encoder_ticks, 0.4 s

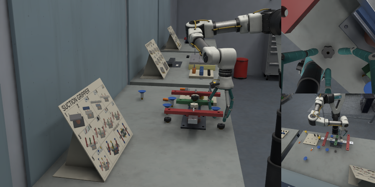R joints 83 27 -103 110 -102 78 5, 376 -11 60, 0 -1 -100, -17 -99 1, 53, tips 0 -33 199, 29 16 199, -29 17 199. Torso joints 448. Base. Camera 1136 1337 603, -25 -93 -27, -97 26 0
2998,2361,875,3301,887,2932,2100,53,0,-33,199,29,16,199,-29,17,199,448,0,0,2048

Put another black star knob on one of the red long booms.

2981,2358,865,3288,869,2918,2097,54,0,-32,199,29,16,199,-29,16,199,448,0,0,2048
